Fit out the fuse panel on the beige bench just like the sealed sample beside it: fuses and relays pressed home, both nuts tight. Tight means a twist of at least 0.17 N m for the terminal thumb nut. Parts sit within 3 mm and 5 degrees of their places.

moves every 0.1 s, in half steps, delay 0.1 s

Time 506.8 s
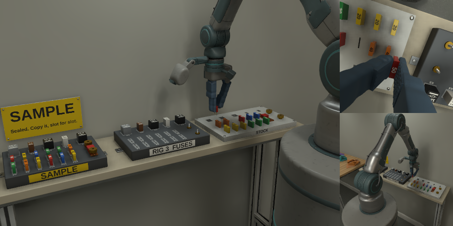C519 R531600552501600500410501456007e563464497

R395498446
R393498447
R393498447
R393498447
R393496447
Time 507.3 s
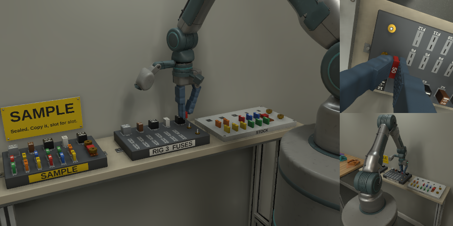C519 R507600540501600500410501456007e549467489

R395498446
R396498448
R396496448
R399500451
R413512457
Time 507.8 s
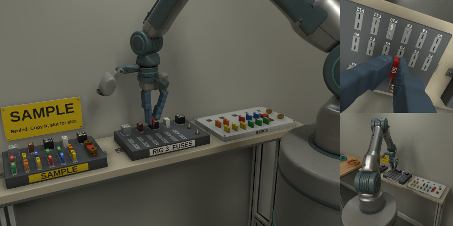C519 R477600525501600500410501456007e535473482

R436524468
R467532482
R490530493
R502520499
hold
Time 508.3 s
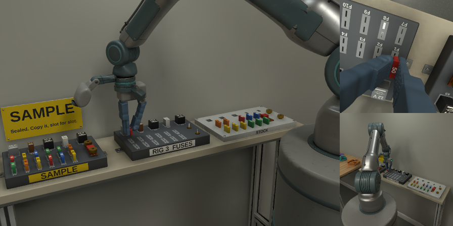C519 R468607520500600500410500456007e529480481

hold
hold
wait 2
R506496501
hold
hold
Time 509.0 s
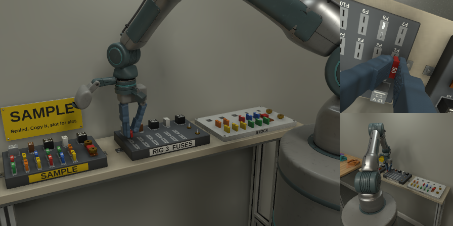C519 R469608520500600500410500456007e529480481

R503498500
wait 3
R500498500
R500500500
R500502500
R503508500
R504514499
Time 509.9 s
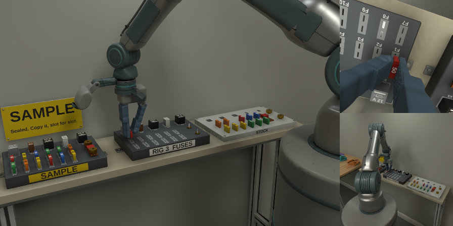C519 R468608521500600500410500456007e528481481

hold
hold
hold
R503516500
R503526500
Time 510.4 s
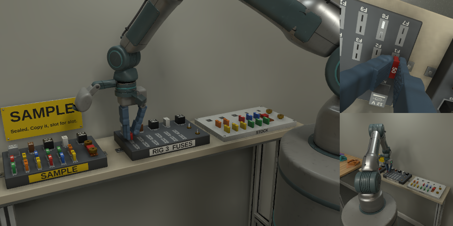C519 R468610521500600500410500456007e528482482

R503522500
hold
R502514499
hold
hold
R502514499
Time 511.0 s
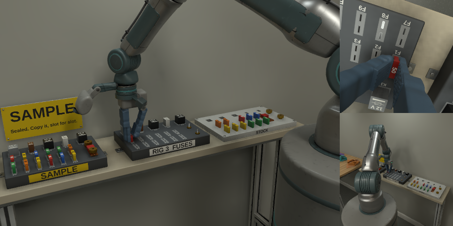C519 R468612521500600500410500456007e527483482

R502516499
hold
R502516499500500500500
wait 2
R502508499
R502498499500500500510
R502498499500500500506
R502496499
